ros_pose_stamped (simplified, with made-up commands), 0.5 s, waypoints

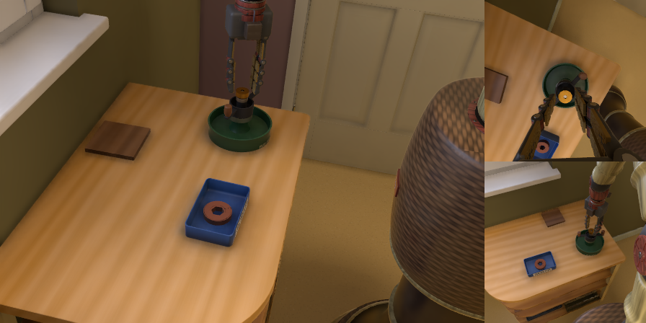R 569 -176 863, 1 0 -100, -88 -47 -1, 43. Base. Camera 349 854 1479, 15 -76 -63, -97 -25 7
pose: {position: {x: 0.5692, y: -0.1765, z: 0.8627}, orientation: {x: -0.859, y: 0.512, z: -0.002, w: 0.004}}
gripper: {position: 0.0426}
base: {forward: 0.0000, left: 0.0000, turn_left: 0.000}

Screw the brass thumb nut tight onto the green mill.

pose: {position: {x: 0.5459, y: -0.1687, z: 0.9131}, orientation: {x: -0.816, y: 0.571, z: -0.088, w: 0.029}}
gripper: {position: 0.0826}
base: {forward: 0.0006, left: 0.0000, turn_left: 0.000}
